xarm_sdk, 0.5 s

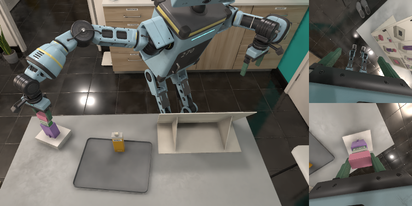R -27 -837 183, -8 0 -100, -87 -49 7, 55. L 430 53 319, 0 0 -100, 0 -100 0, 110. Base. Camera 806 -842 989, -53 42 -74, 62 79 1
right.set_servo_cartesian([-27.1, -837.4, 182.9, 175.7, 2.1, -60.6])
right.set_gripper_position(428)
left.set_servo_cartesian([429.6, 52.5, 318.8, 179.9, 0.0, 0.1])
left.set_gripper_position(850)
base.move(0.0, 0.0, 0.0)

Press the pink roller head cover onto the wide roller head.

right.set_servo_cartesian([-27.5, -842.1, 175.9, 177.8, 5.8, -60.5])
right.set_gripper_position(351)
left.set_servo_cartesian([429.7, 52.5, 318.8, 179.9, 0.0, 0.1])
base.move(-0.1, -0.1, 0.0)
